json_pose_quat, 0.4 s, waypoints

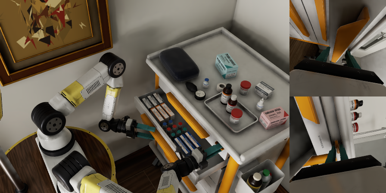R 704 -319 1000, 100 0 0, 0 2 100, 16. L 542 -5 854, 70 -72 0, 0 0 100, 60. Camera 37 -841 2157, 33 61 -72, 87 -50 -2
{"right": {"position": [0.704, -0.319, 1.000], "rotation": [0.504, 0.495, 0.506, 0.495], "gripper": 0.016}, "left": {"position": [0.542, -0.005, 0.854], "rotation": [0.655, 0.655, 0.264, 0.266], "gripper": 0.060}}

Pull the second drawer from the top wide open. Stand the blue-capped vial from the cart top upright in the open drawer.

{"right": {"position": [0.662, -0.319, 0.999], "rotation": [0.500, 0.494, 0.509, 0.496]}, "left": {"position": [0.505, 0.005, 0.859], "rotation": [0.651, 0.665, 0.256, 0.263], "gripper": 0.056}}
